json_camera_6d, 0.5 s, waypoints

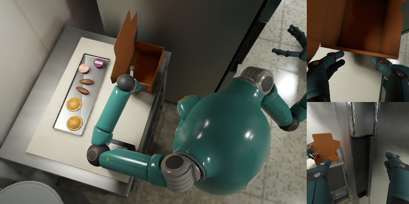R 565 -269 1095, -77 -56 31, 63 -71 30, 126, tips 0 -75 146, 12 74 147, -12 74 147. L -93 -75 1226, 6 -1 100, 99 15 -6, 63, tips 0 41 145, 12 -40 146, -12 -39 146. Base. Camera 1186, 1 -39 -92
{"right": {"position": [0.565, -0.269, 1.095], "rotation": [-0.048, -0.428, -0.903, 0.633, -0.712, 0.304], "gripper": 0.126, "thumb": [0.000, -0.075, 0.146], "index": [0.012, 0.074, 0.147], "middle": [-0.012, 0.074, 0.147]}, "left": {"position": [-0.093, -0.075, 1.226], "rotation": [0.150, -0.989, -0.016, 0.987, 0.151, -0.056], "gripper": 0.063, "thumb": [0.000, 0.041, 0.145], "index": [0.012, -0.040, 0.146], "middle": [-0.012, -0.039, 0.146]}, "base": [0.000, 0.000, 0.000]}

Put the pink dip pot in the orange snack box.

{"right": {"position": [0.565, -0.269, 1.095], "rotation": [-0.049, -0.428, -0.903, 0.632, -0.713, 0.304], "gripper": 0.126, "thumb": [0.000, -0.075, 0.146], "index": [0.012, 0.074, 0.147], "middle": [-0.012, 0.074, 0.147]}, "left": {"position": [-0.136, -0.026, 1.190], "rotation": [0.029, -0.999, -0.032, 1.000, 0.029, -0.009], "gripper": 0.068, "thumb": [0.000, 0.043, 0.145], "index": [0.012, -0.042, 0.146], "middle": [-0.012, -0.042, 0.146]}, "base": [0.000, 0.000, 0.000]}
